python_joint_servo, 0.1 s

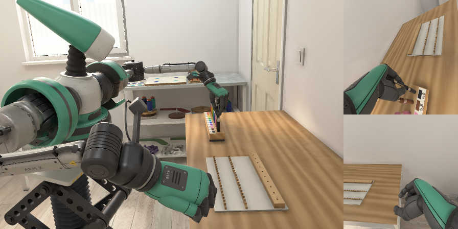R joints -32 87 51 98 117 -57 14, 512 -388 211, 2 60 -80, 100 -3 0, 13, tips 15 27 124, 15 67 126, 6 44 74, -10 41 66, -21 39 60. L joints 84 95 -73 97 113 -59 -36, 475 460 136, 1 -1 -100, -84 54 -1, 0, tips 15 -40 124, 16 -57 125, 6 -44 67, -10 -42 59, -22 -41 54. Torso joints 200. Base. Camera 603 -880 522, -24 93 -28, 97 24 -5
right.servo_j([-0.564, 1.515, 0.897, 1.707, 2.051, -0.994, 0.236])
right.gripper.move(0.013)
right.move_thumb(0.015, 0.027, 0.124)
right.move_index(0.015, 0.067, 0.126)
right.move_middle(0.006, 0.044, 0.074)
right.move_ring(-0.010, 0.041, 0.066)
right.move_little(-0.021, 0.039, 0.060)
left.servo_j([1.472, 1.660, -1.272, 1.697, 1.964, -1.034, -0.626])
left.gripper.move(0.000)
left.move_thumb(0.015, -0.040, 0.124)
left.move_index(0.016, -0.057, 0.125)
left.move_middle(0.006, -0.044, 0.067)
left.move_ring(-0.010, -0.042, 0.059)
left.move_little(-0.022, -0.041, 0.054)
torso.move(0.200)
base.move(0.000, 0.000, 0.000)

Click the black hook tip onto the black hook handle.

right.servo_j([-0.565, 1.520, 0.897, 1.706, 2.051, -0.992, 0.240])
right.move_index(0.015, 0.066, 0.125)
left.servo_j([1.461, 1.656, -1.285, 1.686, 1.968, -1.022, -0.641])
left.move_thumb(0.016, -0.047, 0.122)
left.move_index(0.017, -0.051, 0.123)
left.move_middle(0.006, -0.044, 0.068)
left.move_ring(-0.010, -0.042, 0.060)
left.move_little(-0.021, -0.041, 0.054)
